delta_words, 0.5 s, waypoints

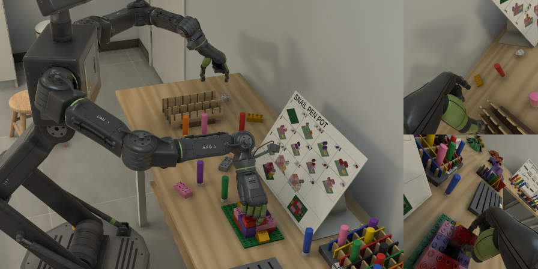R 172 1073 1227, -1 100 1, 32 1 -95, 16, tips 15 25 124, 15 67 125, 7 45 63, -10 42 56, -22 42 51. L 64 960 1883, -1 100 0, -100 -1 5, 50, tips 15 -3 125, 15 -92 125, 7 -44 74, -10 -41 66, -21 -39 60. Base. Camera 1143, 1 54 84, 100 -2 0

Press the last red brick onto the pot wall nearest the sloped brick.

R right 2 up 13 near 2 tipaway 0 open 8t500494500i500506500m500499500r500499500l500500500 L right 1 near 1t500500500i500499500m500500500l499500500 B500500500
